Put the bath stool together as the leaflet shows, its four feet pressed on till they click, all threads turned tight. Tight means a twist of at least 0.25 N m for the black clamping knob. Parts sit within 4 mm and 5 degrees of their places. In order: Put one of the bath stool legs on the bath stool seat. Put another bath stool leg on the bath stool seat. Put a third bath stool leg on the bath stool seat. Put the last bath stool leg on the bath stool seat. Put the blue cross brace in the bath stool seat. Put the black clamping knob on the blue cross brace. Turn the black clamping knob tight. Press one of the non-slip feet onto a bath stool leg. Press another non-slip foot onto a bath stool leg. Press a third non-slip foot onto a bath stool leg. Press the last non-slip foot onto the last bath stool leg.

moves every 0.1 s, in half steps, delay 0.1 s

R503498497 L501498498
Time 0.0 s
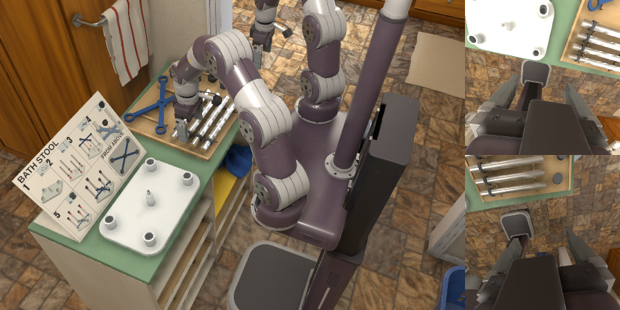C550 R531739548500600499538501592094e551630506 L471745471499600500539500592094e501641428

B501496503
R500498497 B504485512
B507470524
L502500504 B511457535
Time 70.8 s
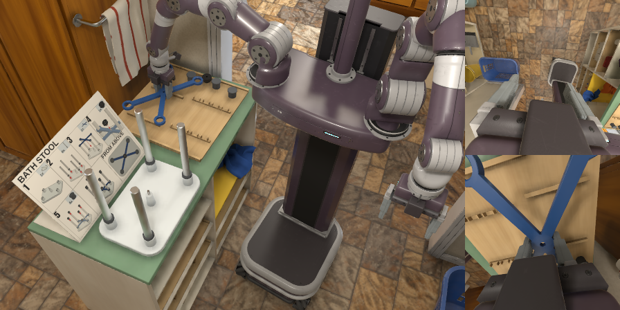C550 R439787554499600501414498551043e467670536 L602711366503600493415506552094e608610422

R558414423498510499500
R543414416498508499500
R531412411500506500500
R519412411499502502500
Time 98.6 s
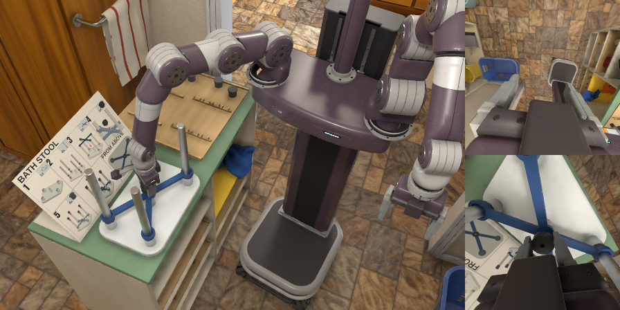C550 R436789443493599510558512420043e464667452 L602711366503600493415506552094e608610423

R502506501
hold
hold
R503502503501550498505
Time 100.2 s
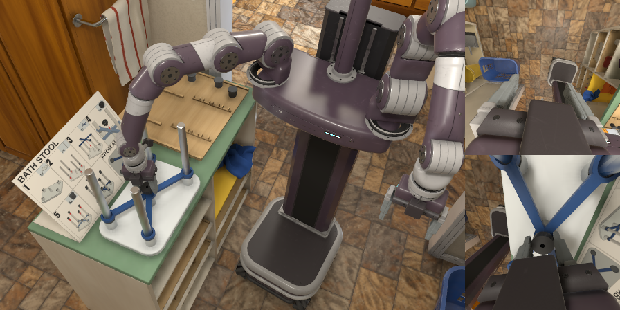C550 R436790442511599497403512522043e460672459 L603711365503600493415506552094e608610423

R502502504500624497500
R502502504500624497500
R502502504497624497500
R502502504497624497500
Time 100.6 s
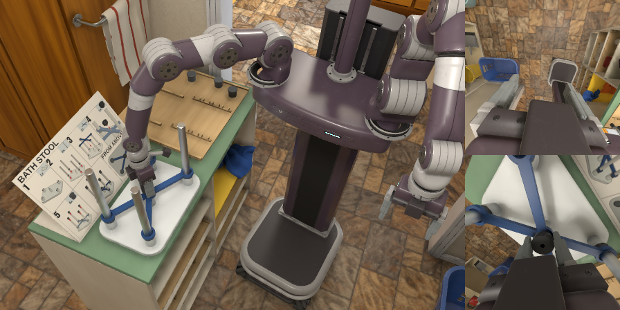C550 R435790442504599489455511589043e459670461 L602711365503600493415506552094e608610423

R502502504497624497500
R502500504497622497500
R502500504497620497500
R502500504496602499500
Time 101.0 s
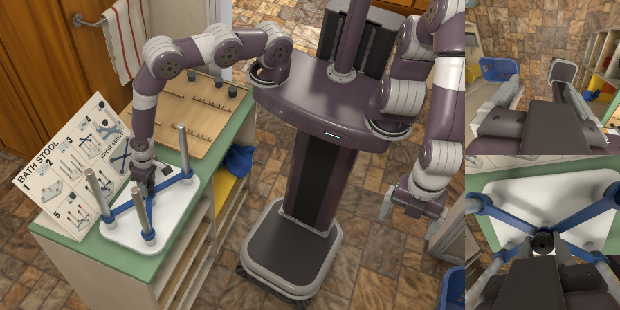C550 R435790442495599490540512591043e460668460 L602712365503600493415506552094e608610423

R503500503497584500500
R503500503497576500500
R503500500497572500500
R503500500499574502500
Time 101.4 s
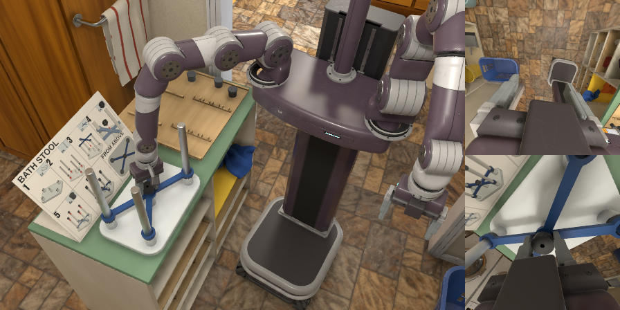C550 R435790443490599494585512551043e461667458 L602711366503600493415506552094e608610423

R503500500500572500500
R503500500497580500500
R503500500497596500500
R503500500498598499500
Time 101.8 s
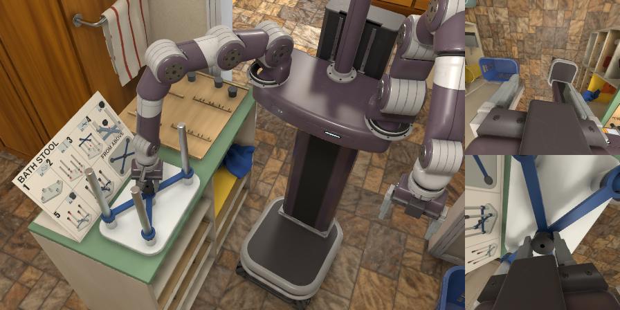C550 R435790443488599500599512499043e463667455 L602711366503600493415506552094e608610423

R503500500498562499500
hold
R501500498499504502500
hold
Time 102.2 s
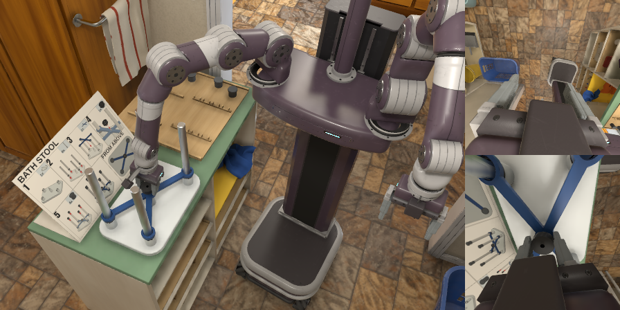C550 R435790443489599505592512463043e464668454 L602711366503600493415506552094e608610423

hold
hold
R501500498500500500510
R501500498500500500509
hold
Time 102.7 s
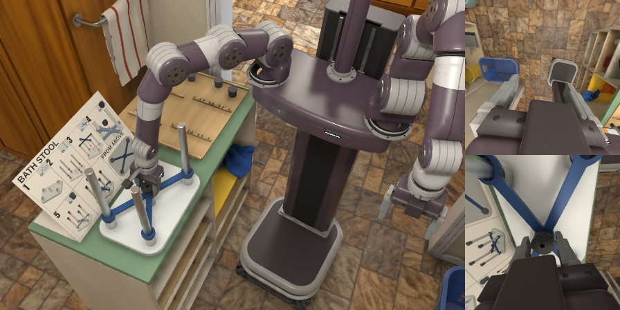C550 R435791443489599505592512463053e464668454 L602711366503600493415506552094e608610423

hold
hold
hold
hold
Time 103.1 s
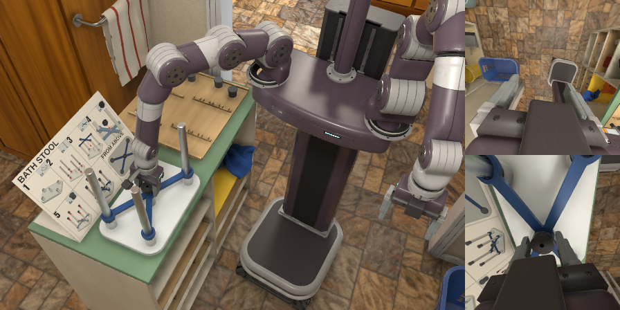C550 R435791443489599505592512463052e464668454 L602711366503600493415506552094e608610423

hold
R503498500498460499500
R503498500500418494500
R502498501501398493500
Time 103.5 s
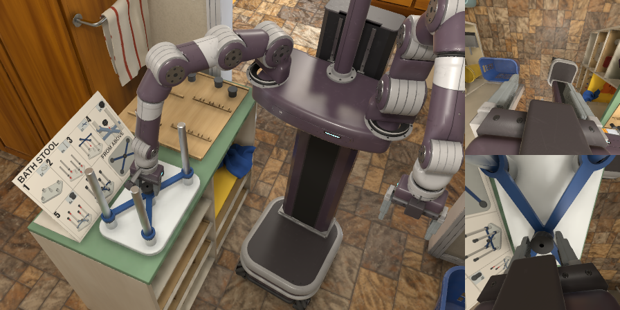C550 R436791443489599502598511481052e464668454 L602711365503600493415506552094e608610423

R500498500501394493500
R502500501504388493500
R503500500506386492500
R503498500506386492500
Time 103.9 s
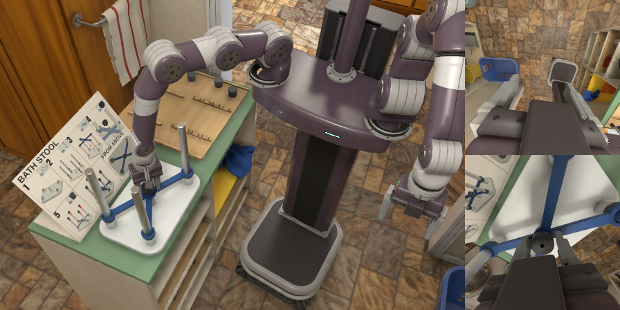C550 R436791443496600498584505554052e462668457 L602711366503600493415506552094e608610423

R502498501508386494500
R502498501505386497500
R502498501503386500500
R503498503502384501500
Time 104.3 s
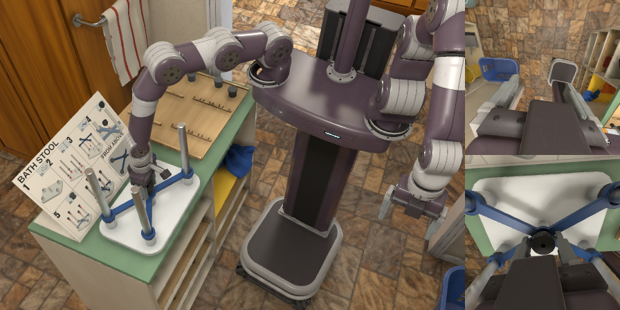C550 R436791442500600500517500598052e461670457 L602711366503600493415506552094e608610423

R503498503502386501500
R502498501502386501500
R500498500502388501500
R500498500502388501500
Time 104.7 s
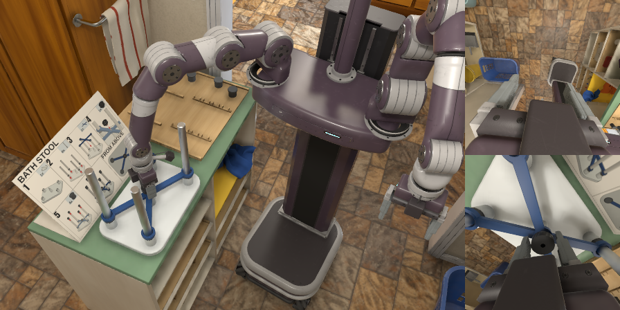C550 R436791443499600500440499580052e462670457 L602711366503600493415506552094e608610423

R502496501502386501500
R502496501500388500500
R502498501501386498500
R502500501502386501500
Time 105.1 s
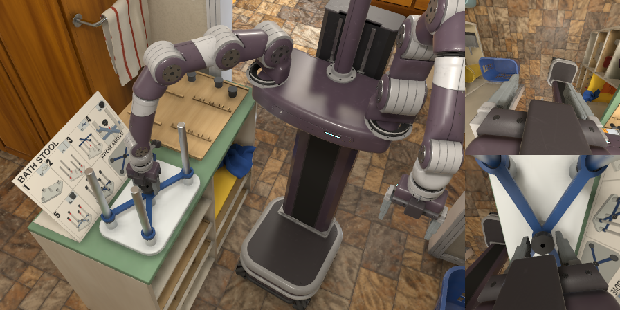C550 R436791443500600500401500511052e462669457 L602711366503600493415506552094e608610423

R503498500502386501500
R503498500502388501500
R502498501502386501500
R503498503500386500500
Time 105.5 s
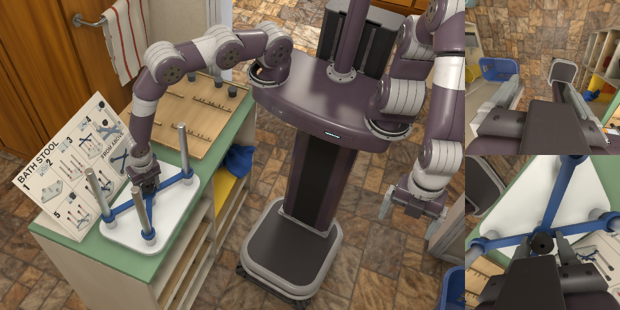C550 R436791442500600500424500435052e462670457 L602711366503600493415506552094e608610423

R502498501500386500500
R502498501502388501500
R502498501502390501496
R502496501500420500500
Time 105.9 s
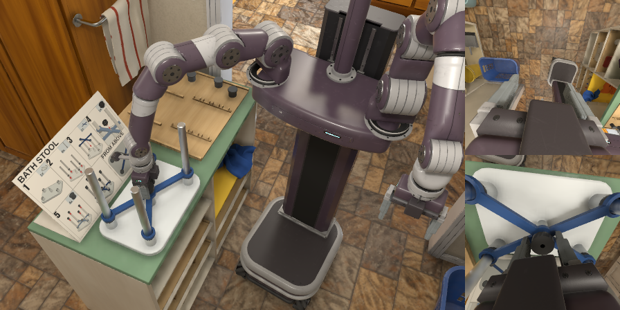C550 R436791443500600500496500400052e462670457 L602711366503600493415506552094e608610423

R502498501500462500496
R502498501499490502496
R502498501499500502496
R502498501500502500496
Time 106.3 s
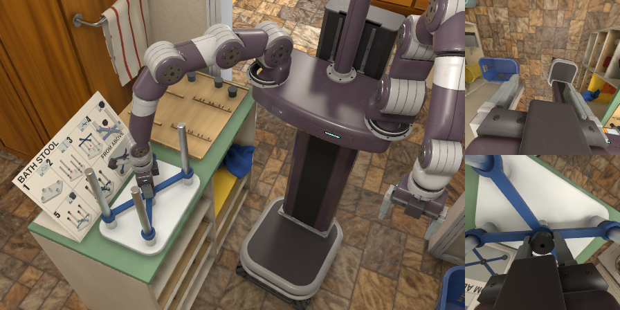C550 R436791443500600499523499403043e462670457 L602711366503600493415506552094e608610423

R502498501500502500496
hold
R502498501500500500496
R502498501500500500505
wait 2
R503498500500550500500
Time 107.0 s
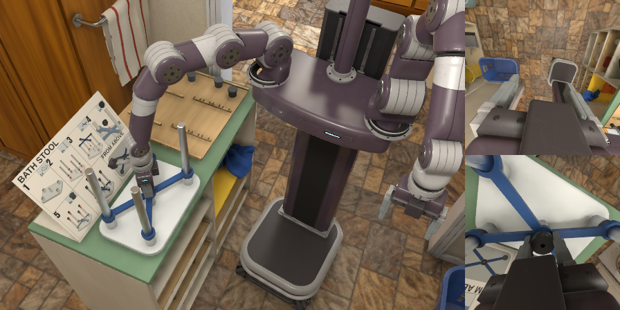C550 R436791443500600499522499402042e462670457 L602711366503600493415506552094e608610423

R503498500498598499500
R502498501498620499500
R502498501498624499500
R502498501497626500500
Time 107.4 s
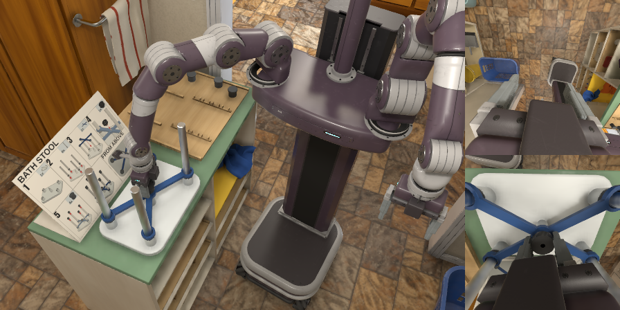C550 R436791443500600500467500405042e462670457 L602711366503600493415506552094e608610423

R502498501497624500500
R503498500497624500500
R503498500497624500500
R502498501497624500500
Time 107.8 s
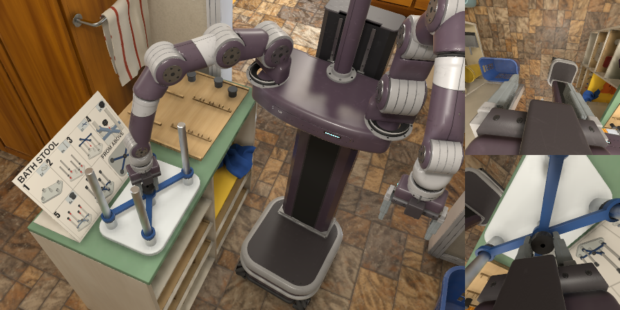C550 R436791443500600500406500467042e462670457 L602711366503600493415506552094e608610423

R502498501497622500500
R502498501499624502500
R502498501500622500500
R502498501499622502500
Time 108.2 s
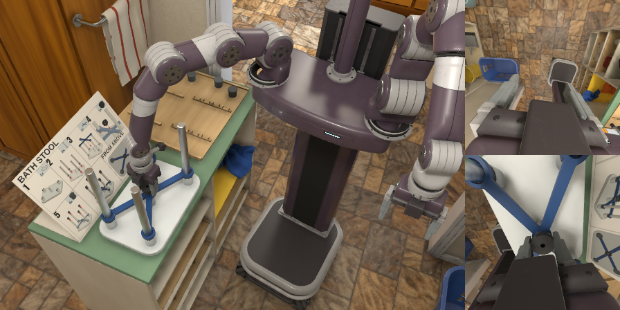C550 R436791443500600500415500553042e462670457 L602711365503600493415506552094e608610423

R502498501499624502500
R502498501497624500500
R502498501497624500500
R502498501497626500500
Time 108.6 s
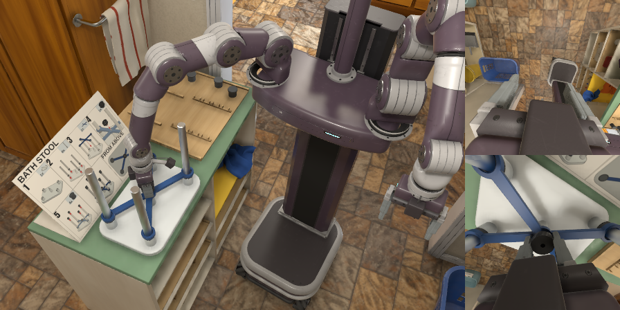C550 R436791443500600501487499599042e462670457 L602711366503600493415506552094e608610423

R502498501497624500500
R503498500497622500500
R503498500497622500500
R503498500497624500500
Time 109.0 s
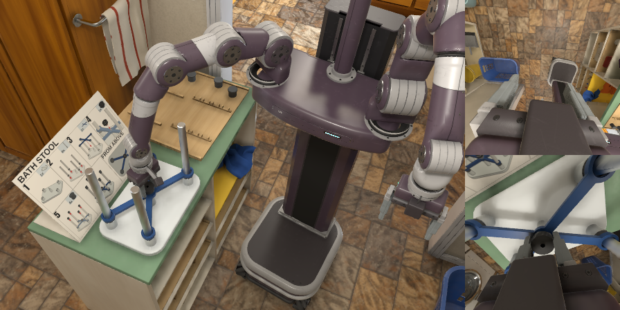C550 R436791443500600501569499572042e462670457 L602711366503600493415506552094e608610423

R502498501497626500500
R502498501497624500500
R502498501499624502500
R502498501499622502500
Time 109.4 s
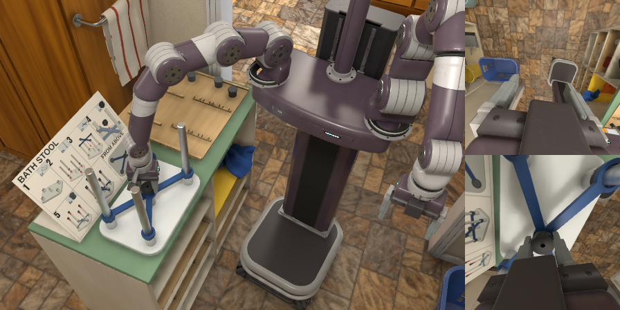C550 R436791443501600500600499491042e462671457 L602711366503600493415506552094e608610423

R502498501499616502500
R502498501499576502500
hold
hold
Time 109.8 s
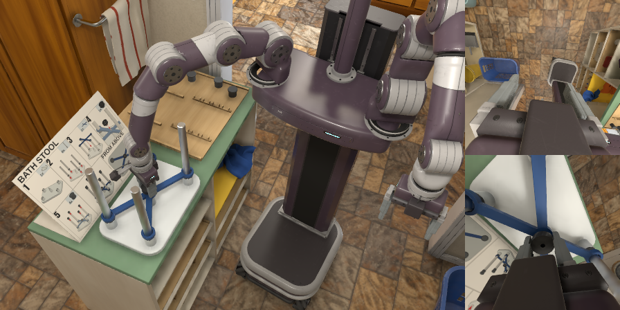C550 R436791443501600499566499425042e462670458 L602711366503600493415506552094e608610423

hold
R502498501500500500510
hold
hold
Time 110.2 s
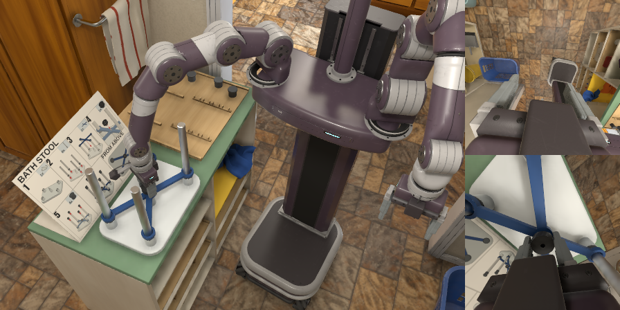C550 R436791443501600499565499424052e462670458 L602711366503600493415506552094e608610423

hold
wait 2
R503498500502454501500
R503498500502408501500
R502498501502386501500
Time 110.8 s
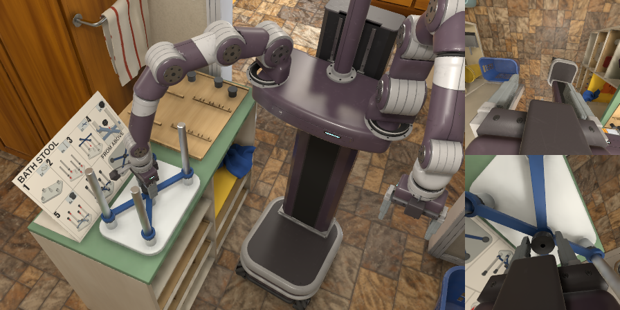C550 R436791443501600500573499431052e462671457 L602711366503600493415506552094e608610423

R502498501500386500500
R502498501500386500500
R502498501500388500500
R502498501502386501500
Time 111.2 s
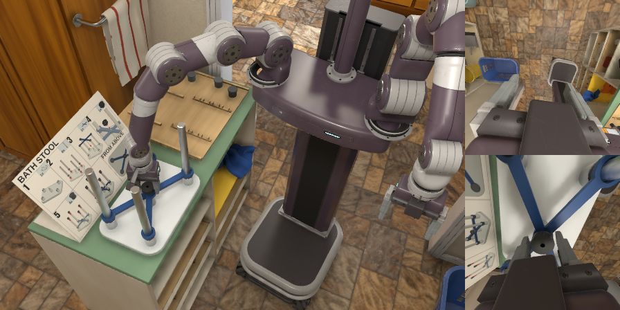C550 R436791443501600500600499506052e463671457 L602711366503600493415506552094e608610423

R502498501502386501500
R502498501500386500500
R502498501501386498500
R502498501503386500500
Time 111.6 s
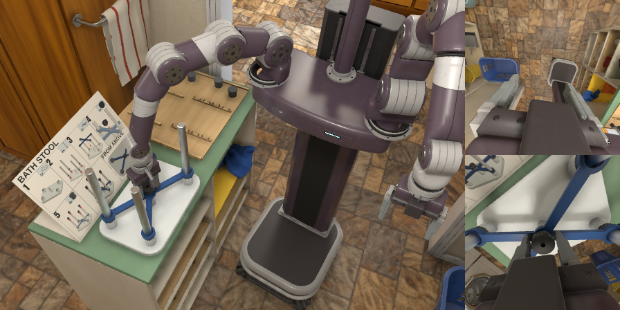C550 R436791442500600500563500577052e463671457 L602711366503600493415506552094e608610423

R502498501502386501500
R502498501500384500500
R502498501500386500500
R502498501502386501500
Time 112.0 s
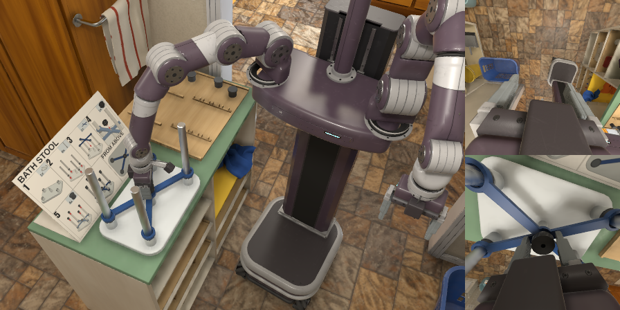C550 R436791443500600501486499599052e463671457 L602711366503600493415506552094e608610423

R502498501502388501500
R502498501502388501500
R502498501500386500500
R502498501500386500500
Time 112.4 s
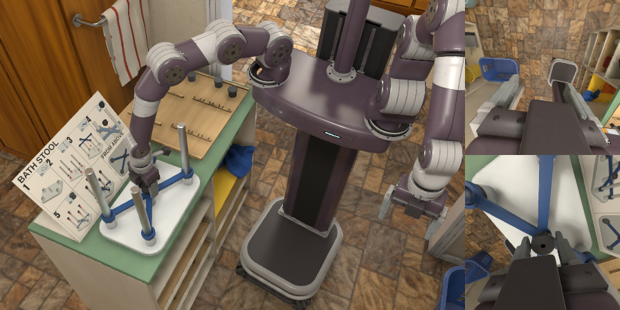C550 R436791443499600500418499557052e463671457 L602711366503600493415506552094e608610423

R502498501502386501500
R502496501502386501500
R503496500502386501500
R502498501502388501500
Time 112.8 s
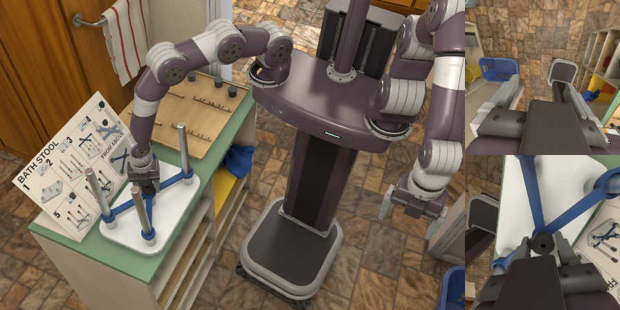C550 R436791443500600500402500478052e463671458 L602711366503600493415506552094e608610423

R502498501502386501500
R502498501500388500500
R502498501500386500500
R502498501500386500500
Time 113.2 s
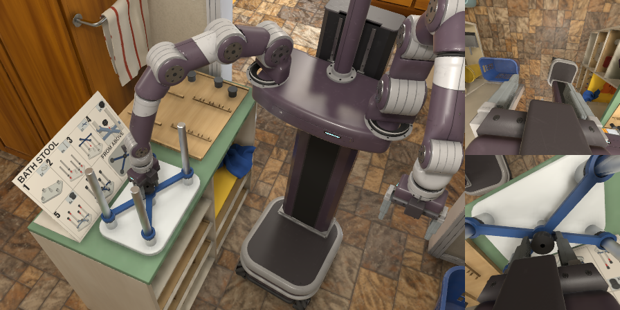C550 R436791442500600500449500414052e463671458 L602711366503600493415506552094e608610423

R502498501502392501500
R502498501502430501500
R503498500500474500500
hold
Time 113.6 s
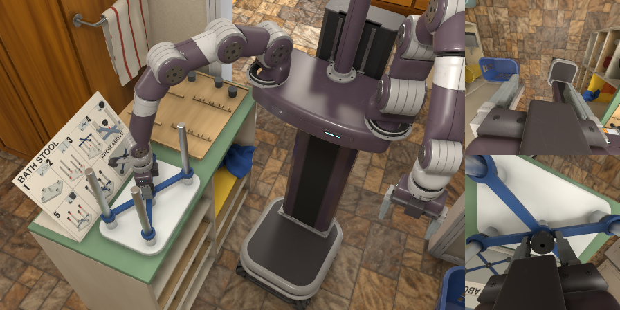C550 R436791443500600500517500401052e463671458 L602711366503600493415506552094e608610423

R502498501500500500496
hold
R502498501500500500496
hold
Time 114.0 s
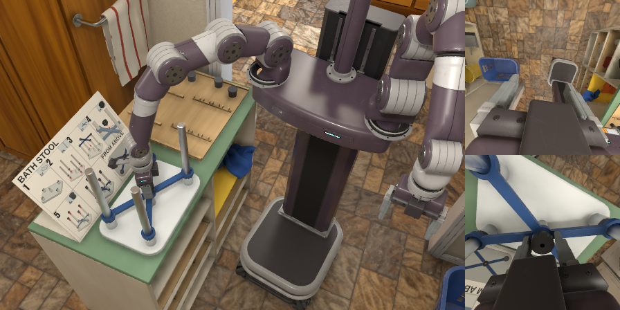C550 R436791442500600500519500402048e463671458 L602711366503600493415506552094e608610423

R502498501499502502496
hold
R502498501500500500496
hold
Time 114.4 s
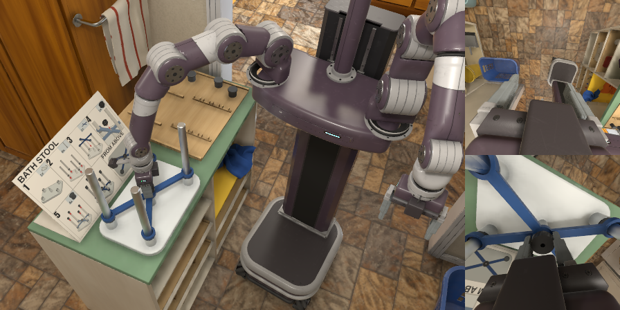C550 R436791443500600499518500402042e463671458 L602711366503600493415506552094e608610423

R502498501500500500496
hold
R502498501500500500505
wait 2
R502498501500550500500
R502498501498598499500
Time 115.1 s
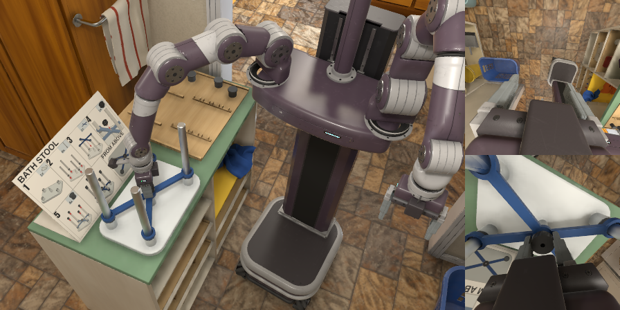C550 R436791443500600500516500401042e463671458 L602711366503600493415506552094e608610423

R502498501498620499500
R502498501497620500500
R503498500497624500500e495498496 Le498502499
R503498500497624500500
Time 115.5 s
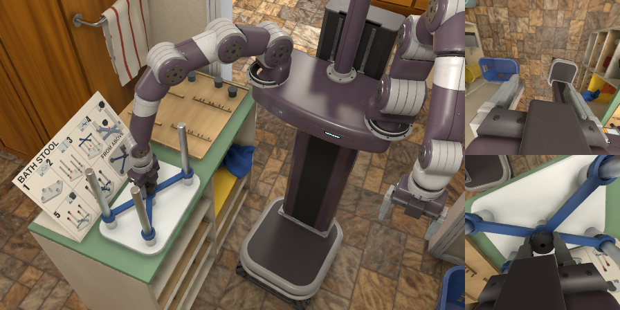C550 R436791443500600500436500424042e463671458 L602711365503600493415506552094e608610423

R503498500497622500500
R502498501497624500500
R502498501497622500500
R502498501499622502500
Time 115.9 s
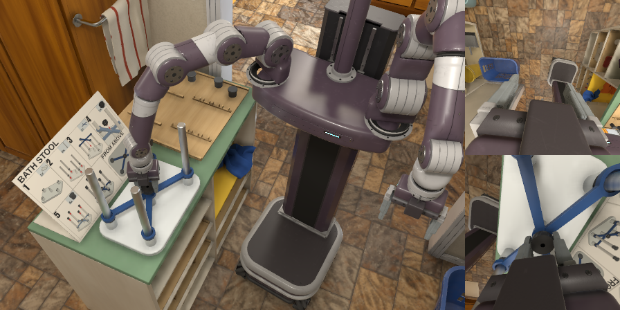C550 R436791443500600501400500502042e463671457 L602711366503600493415506552094e608611423

R500498500499622502500
R500498500499624502500
R500498500499622502500
R500498500499622502500
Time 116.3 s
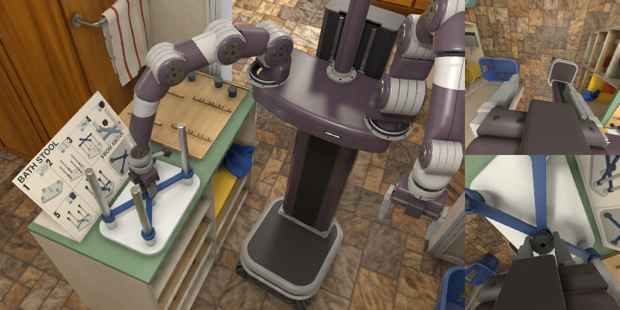C550 R436791443501600501438500579042e463671457 L602711366503600493415506552094e608611423

R500498500499624502500
R502498501499622502500
R502498501499624502500
R502498501499622502500
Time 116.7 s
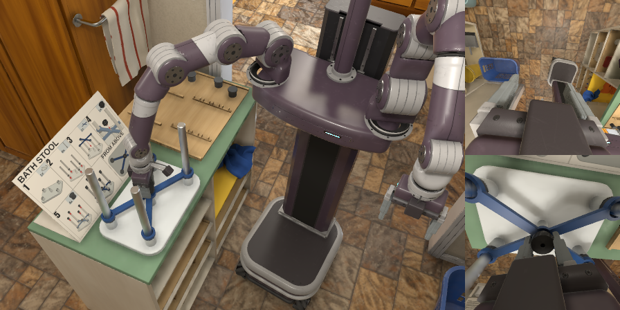C550 R436791443501600501522499598042e463671457 L602711365503600493415506552094e608611423

R502498501499622502500
R502498501499624502500
R502498501499624502500
R502498501499622502500
